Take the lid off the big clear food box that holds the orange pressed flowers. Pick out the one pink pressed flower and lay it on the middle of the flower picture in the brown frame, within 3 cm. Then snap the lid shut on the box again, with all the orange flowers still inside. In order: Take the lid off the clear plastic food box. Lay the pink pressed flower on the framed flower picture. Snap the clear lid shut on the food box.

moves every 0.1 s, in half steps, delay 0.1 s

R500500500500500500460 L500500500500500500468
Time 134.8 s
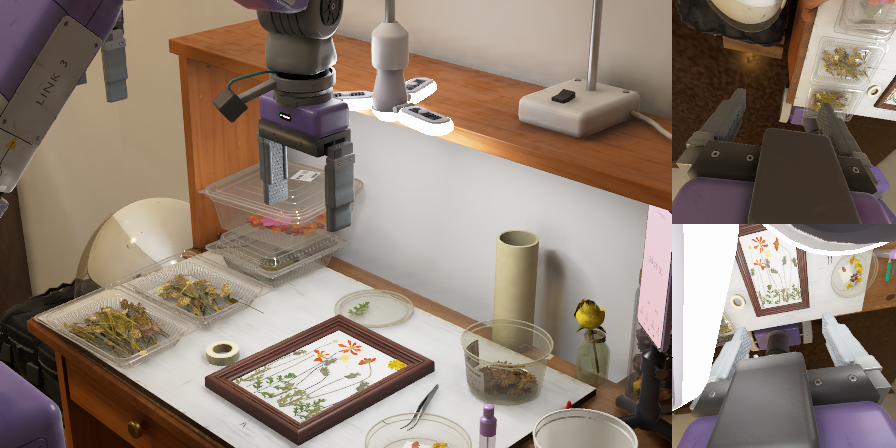C525 R494625531500600500569500427094e460537472 L418617621500600500569500427094e373543563

R490510497506502502460 L506506496502500498500
R476524494513504507460 L515514489507500493500
R467536491523508512500 L521518484509500489500
R459544491529510516460 L524520482511500489500
R460544497533510517469 L526522482511500489500
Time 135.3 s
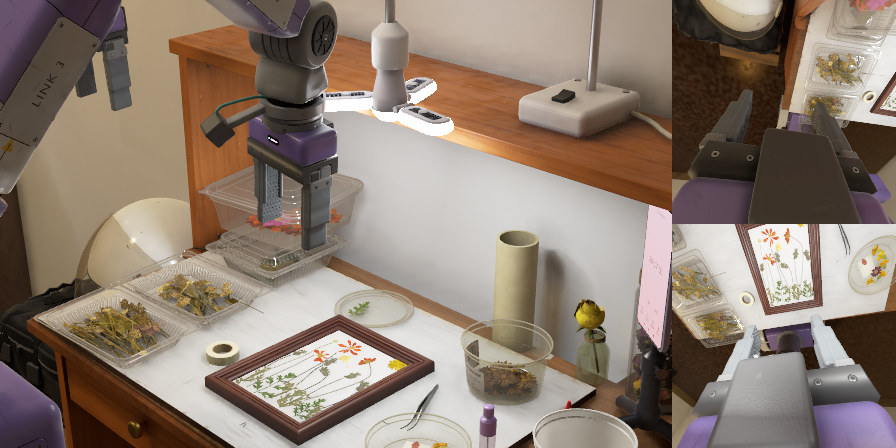C525 R489631530494599513565513425060e460535467 L422620619506600505569500427071e372541561

R467540507533510517500 L526524482511500489500
R478532520533510517500 L526524482511500487500
R487526533533510519500 L526524480511500487500
R497520542533510519500 L526522482511500489500
R506514551533510517500 L526522482511500489500
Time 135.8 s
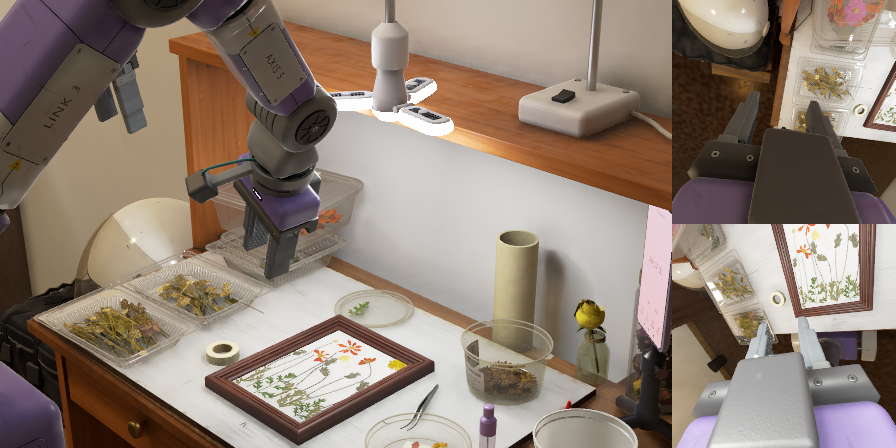C525 R482640535481589543553545429036e468538459 L429626613517597516569500427062e370538557

R509510557533510517500 L526522482511500487500
R511510557533510517500 L526522482511500487500
R513510557533510517500 L526522482513500489500
R513508557533510517500 L526522482513500489500
R513508557535510517500 L526522480511500489500
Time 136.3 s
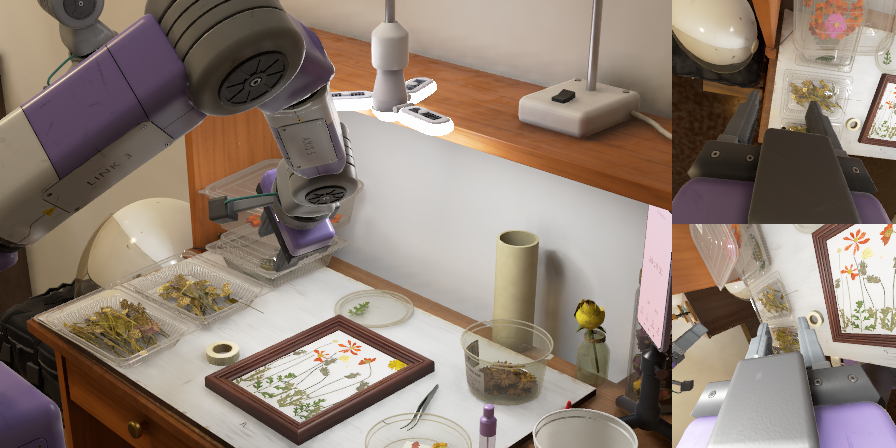C525 R485643550475569568538572442036e483554454 L436633608527593526569500427062e371536555

R513508557535510517500 L524522482511500489500
R513506557535510517500 L526522482511500487500
R513506557535510517500 L526524480511500487500
R516508555533510517500 L524524480511500489500
R516508553533510517500 L526522480511500489500
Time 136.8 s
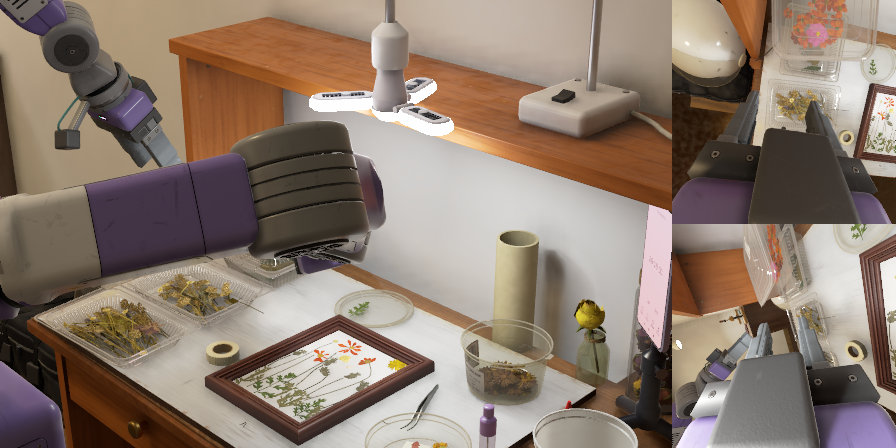C525 R488645565473540588521591465036e497584448 L443639603538586535569500427062e379535550

R514506553535510519500 L525520484511500489500
R514506553535510519500 L521518484511500489500
R514508551531510515500 L515512489507500493500
R512506545527510512500 L506504496
R508504531519508510500
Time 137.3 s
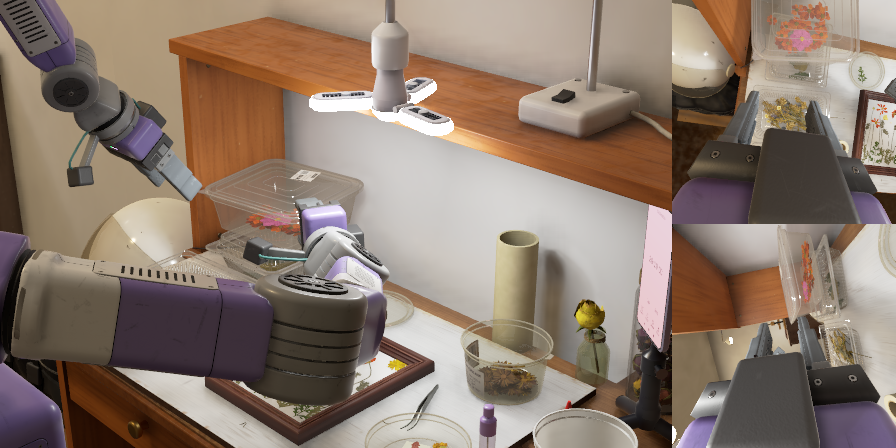C525 R492647579478509597504600492036e496617450 L448643599545579542569500427062e396536539

R503504512510504505500
hold
hold
R500500504
R509506519500506500500
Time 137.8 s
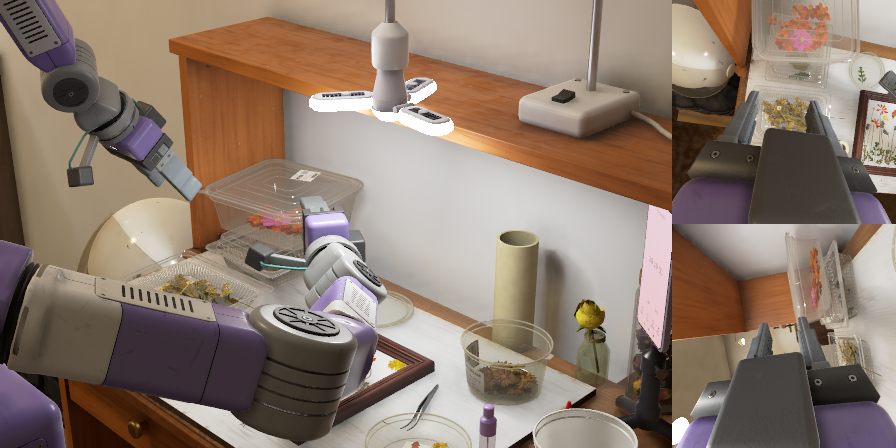C525 R493648582481502598501600498036e493627453 L448643599545579542569500427062e396536539

R521512538500516500500
R533518561500526500500
R540522575500530500500
R530522575500528500500
R515516565500520500500
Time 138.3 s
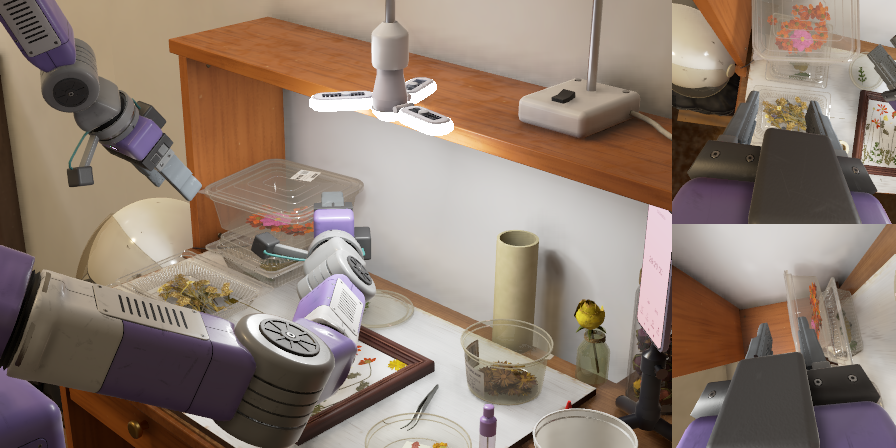C525 R501652596499502600500600498036e488636463 L448643599545579542569500427062e396536539

R494510552500510500500
R479504540500504500500
R474500528
R474498518
R475498514
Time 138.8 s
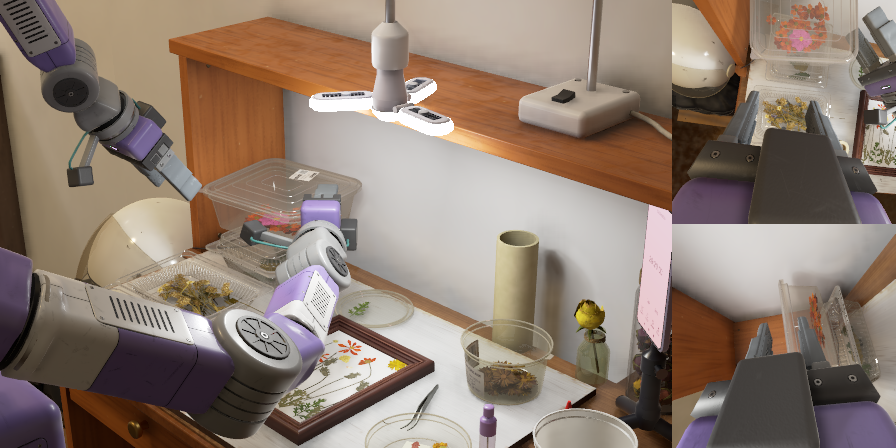C525 R498653608506502600500600498036e479642476 L448643599545579542569500427062e396536539

R475500514
R481500513
R485500511
R489500511
R489500511
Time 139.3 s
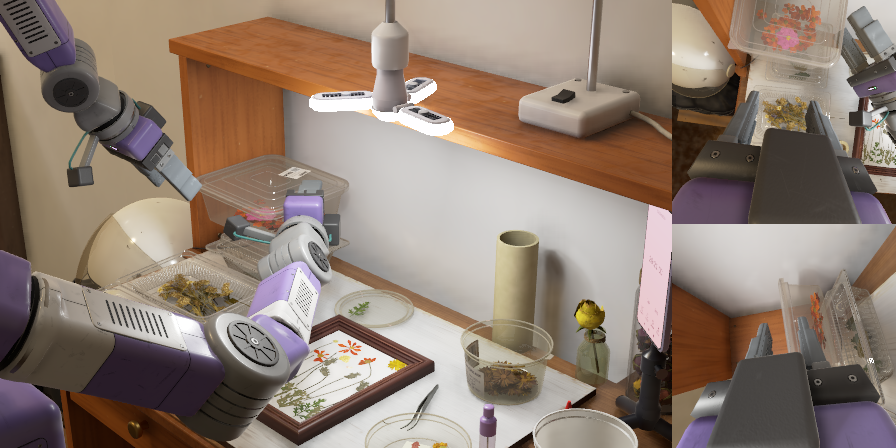C525 R493653611507502600500600498036e476644479 L448643599545579542569500427062e396536539

R487498511
hold
hold
hold
hold
R494498504
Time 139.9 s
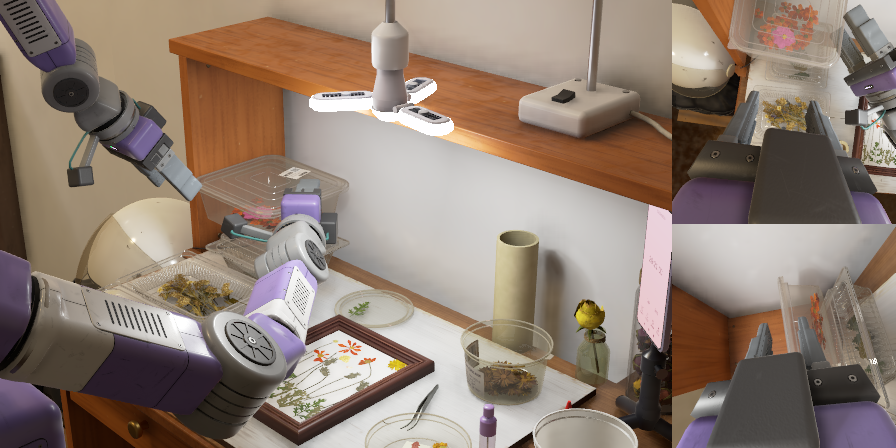C525 R492654612507502600500600498036e475644480 L448643599545579542569500427062e396536539

R492498505
hold
hold
R492498505
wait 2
R496498502500498500494
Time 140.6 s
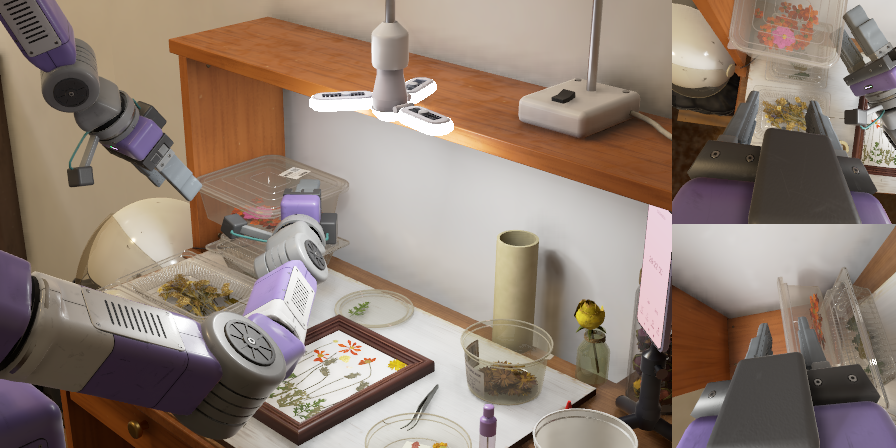C525 R492654612507502600500600498036e475644480 L448643599545579542569500427062e396536539

R500500498
R504502494
R509504491
hold
hold
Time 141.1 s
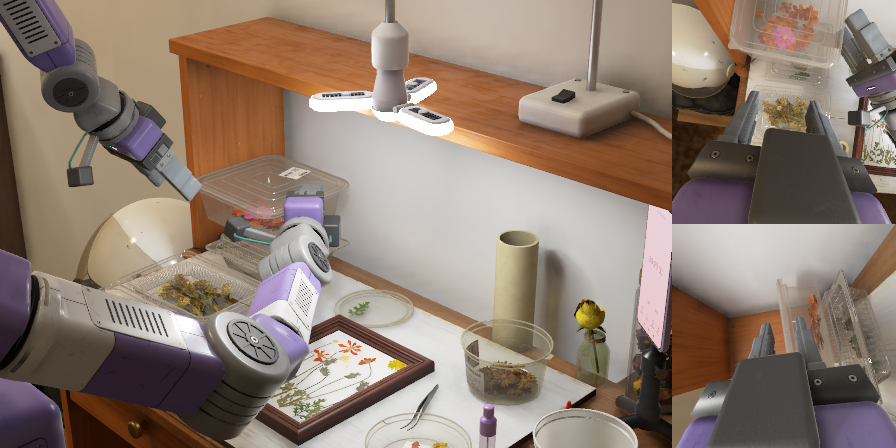C525 R493654611506502600500600498030e476644479 L448643599545579542569500427062e396536539

hold
R500500500500500500470
R502500500
hold
hold
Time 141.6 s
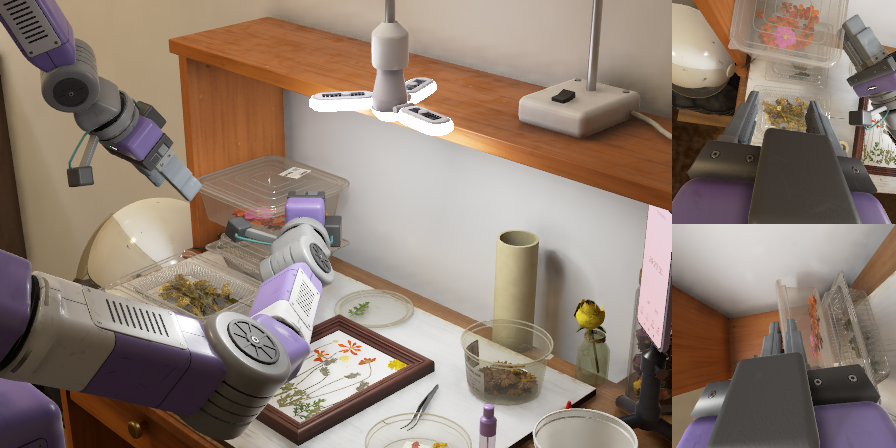C525 R493654611506502600500600498008e476644479 L448643599545579542569500427062e396536539

hold
hold
R502500494
R505500482
R508500475
R510502473
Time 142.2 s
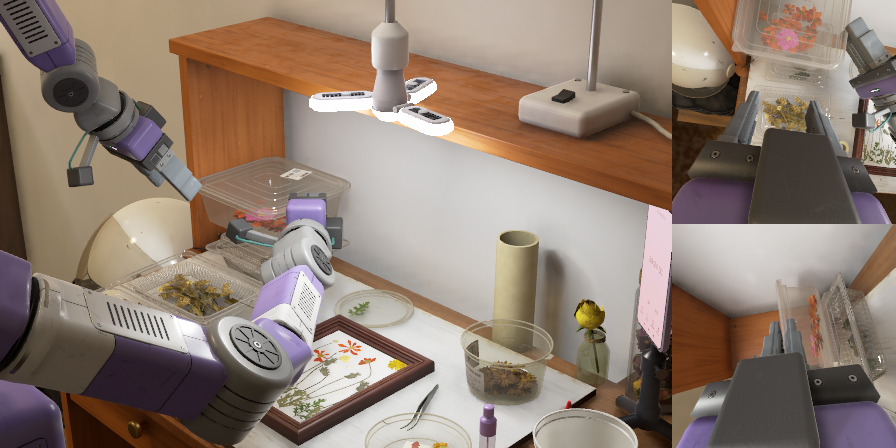C525 R494654608506502600500600498008e477644477 L448643599545579542569500427062e396536539

R508496481500500500500
R503484492
R500474498
R500468500
R500466500
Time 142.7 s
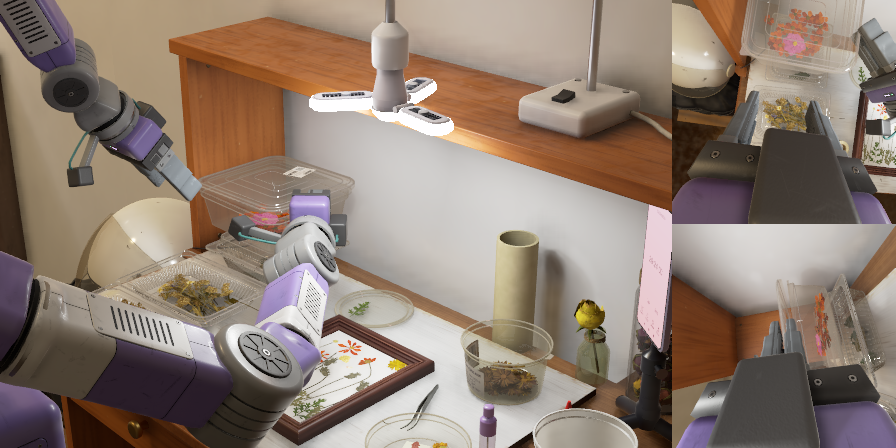C525 R495650605506502600500600498008e480644472 L448643599545579542569500427062e396536539

R500470500
R500478500
hold
hold
hold
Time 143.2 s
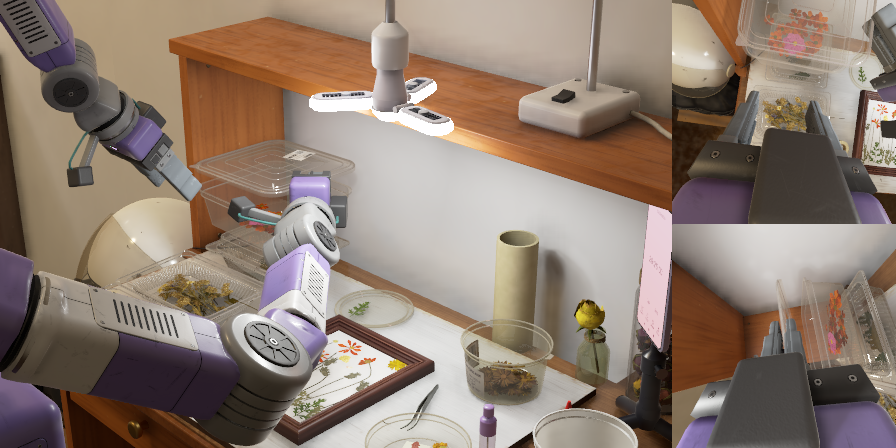C525 R495645605506502600500600498008e482641472 L448643599545579542569500427062e396536539

hold
R511496485500502500500
R525494466500504500500
R543490443500506500500
R554486426500508500500
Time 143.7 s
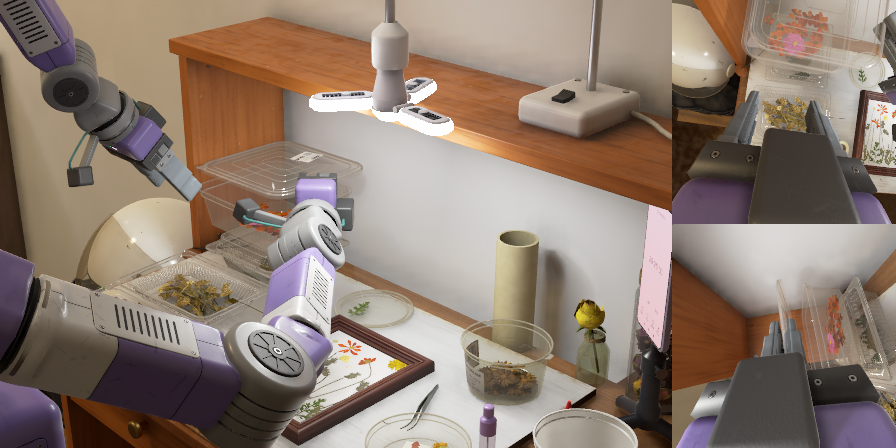C525 R498644600508502600500600498008e483641468 L448643599545579542569500427062e396536539

R561484417500510500500
R561486415502510500500
R557488414502508500500
R553488412500506500500
R547486410500506500500
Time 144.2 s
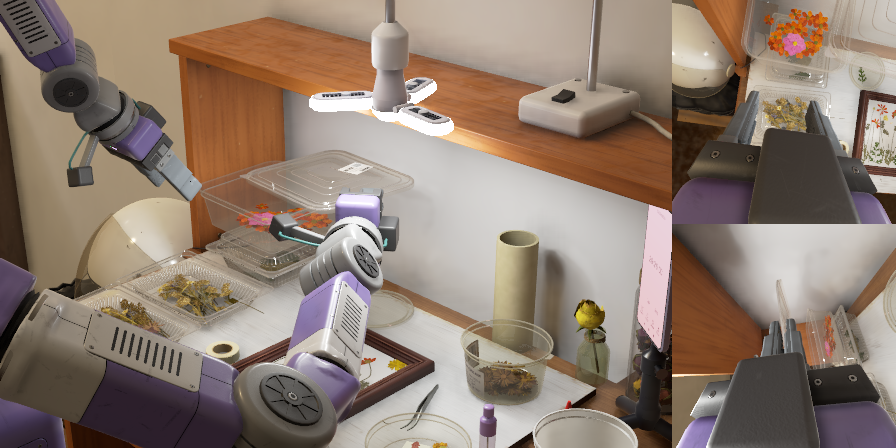C525 R514640577517502599500600498008e488640448 L448643599545579542569500427062e396536539

R544488405500506500500 L502500502
R538490403500504500500 L511500509
R532492402500504500500 L523500516
R528492402 L532502523
R524492402 L536502527
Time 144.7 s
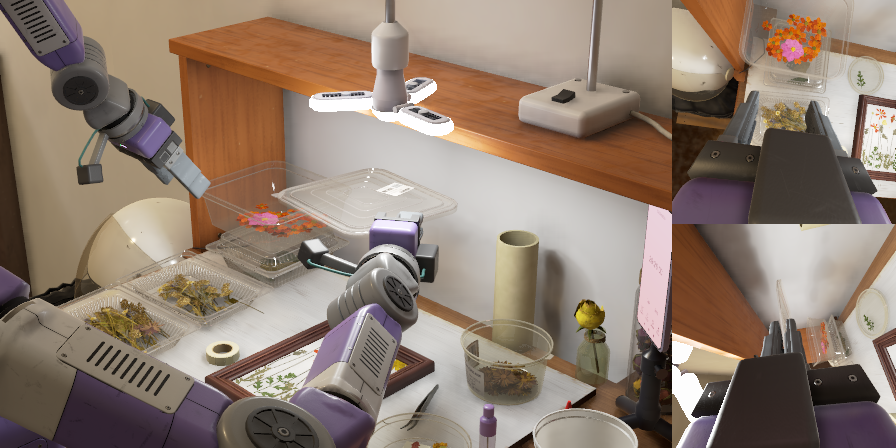C525 R525637550522502598500600498008e489633424 L451643602545579542569500427062e396537541

R522492399500502500500 L538500529
R522492399 L538500529
R522492399e478448428 L538500527
R524494400e475446434 L538500527
R524494400500502500500e471446437 L534500525
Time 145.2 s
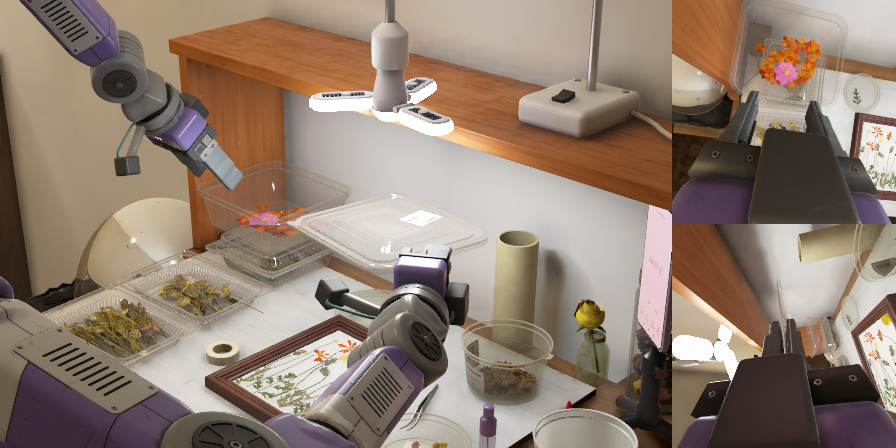C525 R531635522523502597500600498008e483621402 L462644609545579542569500427062e398543548

R522492399 L526500520
R522492401 L515500511
R522492405500502500500
R518494425 L500500500
R512498449
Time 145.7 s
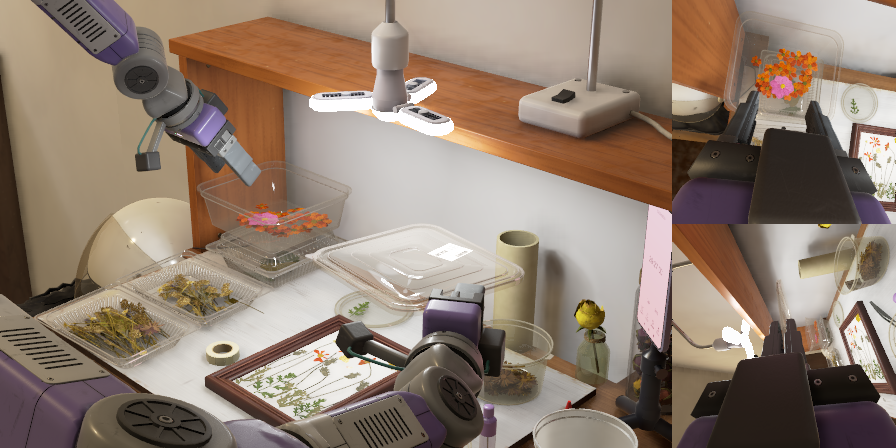C525 R536633496525502597499600498008e475608388 L467644613545579542569500427062e399547552

R508500475
R503500492
hold
hold
L507510509
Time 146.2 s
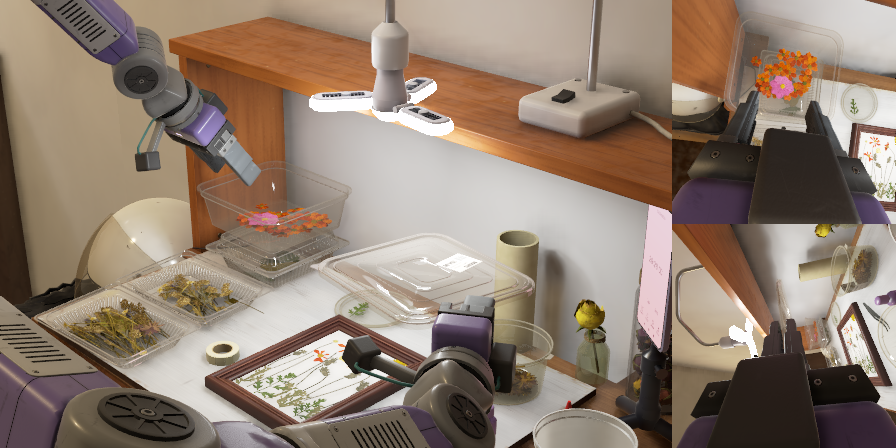C525 R538633491525502597499600498008e473605385 L467644613545579542569500427062e399547552

L517522517
L526532526
L530536528
L528538526
L522540522
